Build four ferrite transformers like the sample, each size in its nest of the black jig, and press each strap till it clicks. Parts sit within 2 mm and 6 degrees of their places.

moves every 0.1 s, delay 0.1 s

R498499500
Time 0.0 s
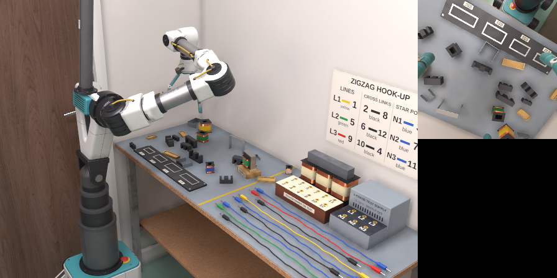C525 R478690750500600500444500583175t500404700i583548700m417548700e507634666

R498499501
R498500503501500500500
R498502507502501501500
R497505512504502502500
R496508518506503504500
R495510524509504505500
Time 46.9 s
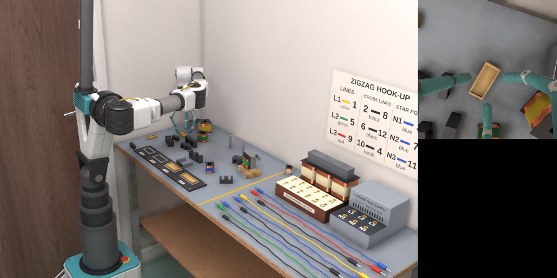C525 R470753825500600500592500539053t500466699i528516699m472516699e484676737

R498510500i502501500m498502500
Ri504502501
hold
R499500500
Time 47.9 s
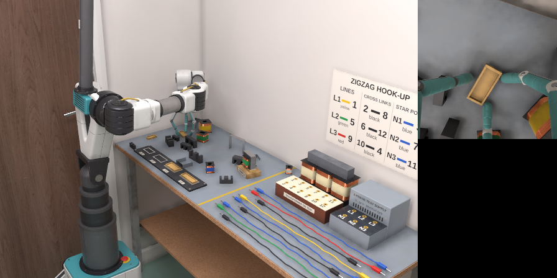C525 R470757825500600500592500539049t500468700i526515700m473515700e483678737

Rt500504500i497498500m504498500
Rt500504500i497498500m503498500
Rt500504500i498499500m502498500
Rt500504500
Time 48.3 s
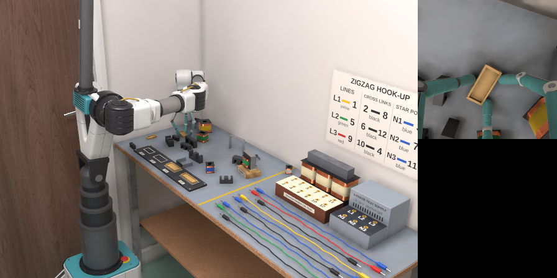C525 R470757825500600500592500539040t500473700i522513700m477513700e483678737

Rt500505500m501499500
Rt500505499i498499500m502499499
Rt500506499i498498500m503498499
Ri497496499m503497499
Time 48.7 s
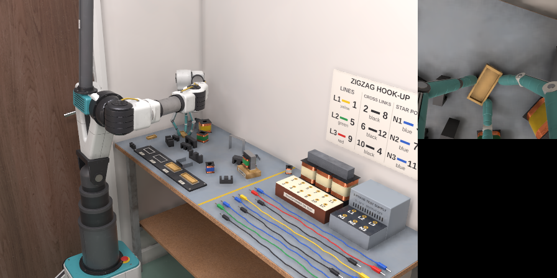C525 R470757825500600500592500539038t500475701i522514700m478513700e483678737

Rt500506499m503496499
Ri498495499m502495499
hold
hold
R498495499
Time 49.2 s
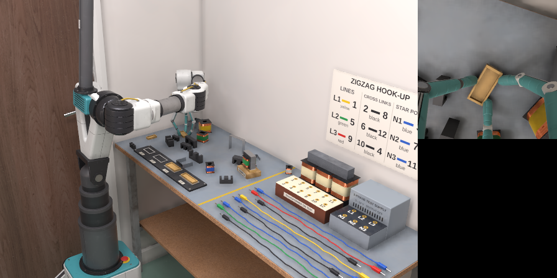C525 R470757825500600500592500539037t500476701i521513700m478513700e483678737

R498488499
R497480493500499500500
R494475485500498499500
R491474473
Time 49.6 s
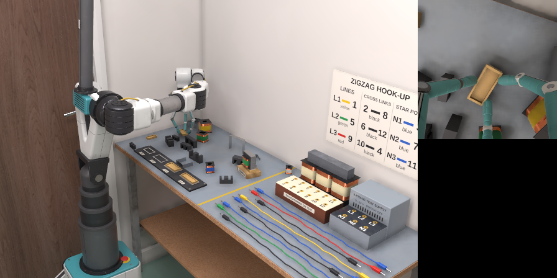C525 R469753824500600500592500540037t500476701i521513700m478513700e484677736

R487477463500497498500
R484482455500496498500
R482487449500495498500
R481491444500495498500
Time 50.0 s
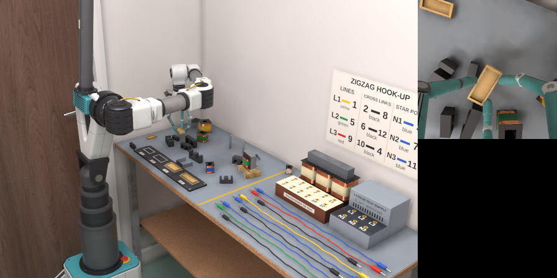C525 R465746812502600501590497543037t500476701i521513700m478513700e492673729

R480494441499494497500
R479496438499494497500
R478498437499494497500
R478500437500494497500
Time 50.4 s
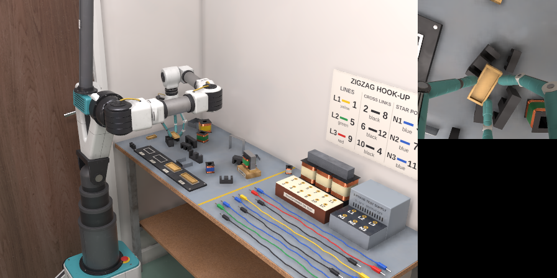C525 R459744793506600502587494549037t500476701i521513700m478513700e500670717

R478501438500494497500
R479501440499494497500
R480502443499495497500
R481504447499495498500
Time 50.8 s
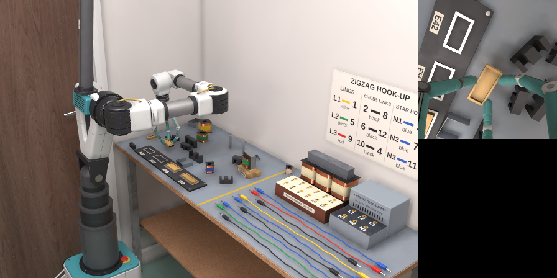C525 R453745772510600503583490555037t500476701i521513700m478513700e506669707

R483506451499496498500
R485509460
R489512471
R493511483
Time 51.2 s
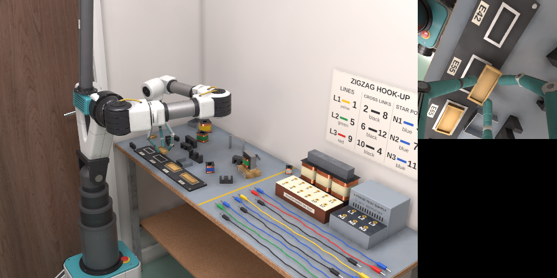C525 R448747757512599503581489558037t500476701i521513700m478513700e508670700

R496507492
hold
hold
hold
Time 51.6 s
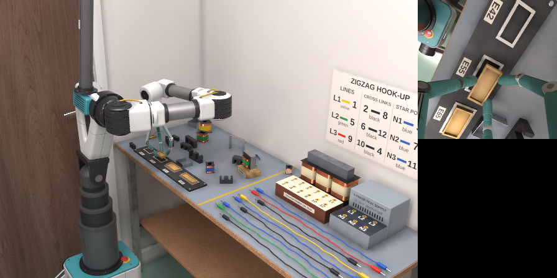C525 R447750754512599503581489558037t500476701i521513700m478513700e509672699

R499502501499499500500
R499504501499499501500
R499506501
R499506501499500501500
R498505500
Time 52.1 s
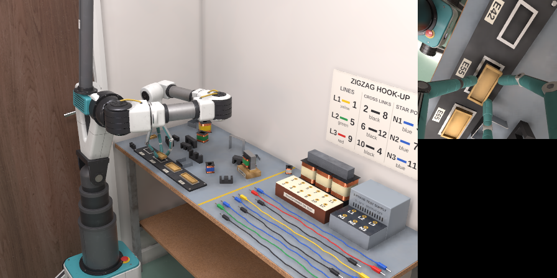C525 R447751754511599502580490559037t500476701i521513700m478513700e509672699

R498504500
R499504500
R499503500
R498502501
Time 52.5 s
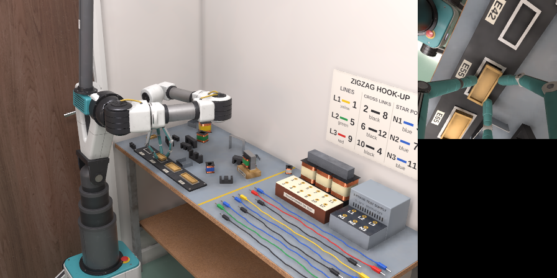C525 R447753754510599501580491559037t500476701i521513700m478513700e509674699

R497501501
R496500501
R496500501500500501500
R498500501500500503500
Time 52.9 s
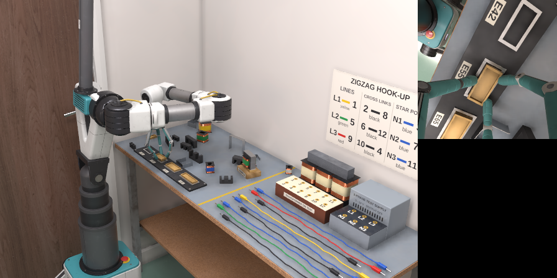C525 R446754754510599501580491559037t500476701i521513700m478513700e509674700

R500501501499500506500
R502501501498500509500
R502502501498500509500
R502501501498500507500
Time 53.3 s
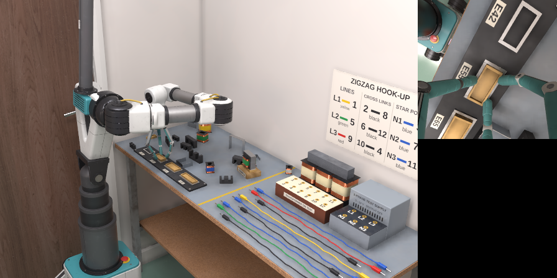C525 R446754754503600500581498559037t500476701i521513700m478513700e510676697

R501501500
Ri499498500
hold
R500501500m501497500
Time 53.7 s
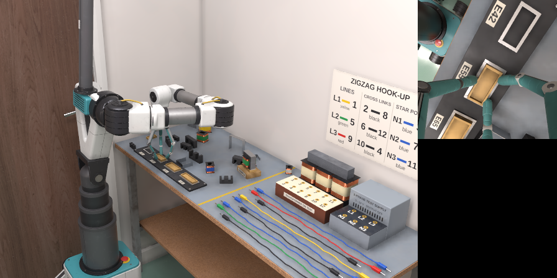C525 R446754754498600499581502559037t500476701i521513700m479513699e510678693

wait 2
R500500500t500503500i499499500m501499500
Rt500501500i499500500m499500500
R500499500t500499500i501501500m499501500
R499497500t500499499i502501500m498501500
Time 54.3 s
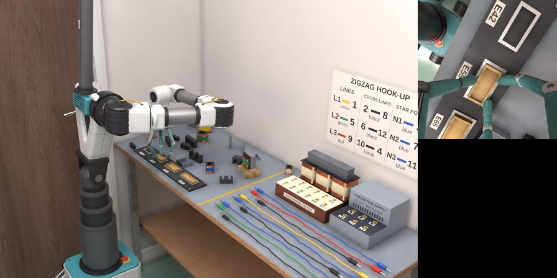C525 R446754754498600499581502559037t500475701i522513700m479513700e511678693

R499490500t500498499i503501500m498501500
R499482502500501499500t500497500i503501500m497501500
R500475510500502499500t500492500i507504500m493504500
R501472520500504499500t500488499i511506500m489506500
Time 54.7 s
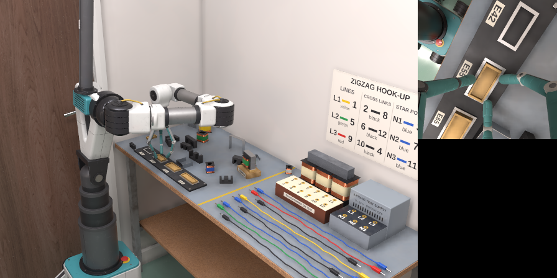C525 R447752754498600499581502559043t500472700i524514700m476514700e511677693

R503474533500507500500e494483518
R505479544500510500500i504502500m496502500
R507486553501512499500
R508492559501513499500
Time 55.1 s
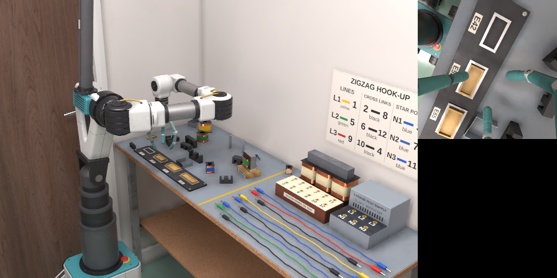C525 R448744763499600499585502553066t500460700i534520700m466520700e509671699

R508496561501513499500
R508499561501513499500
R507502556502511499500
R507504550502509499500
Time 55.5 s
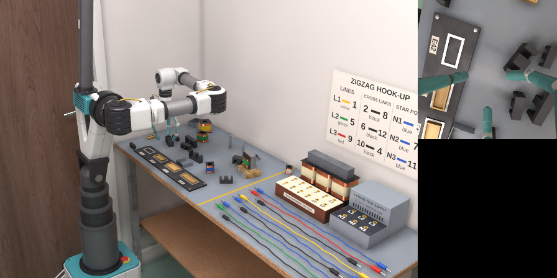C525 R451742783499600499592501540067t500460700i534520700m466520700e503670712

R505508537501506499500
R503510524501504499500
R501509512
hold
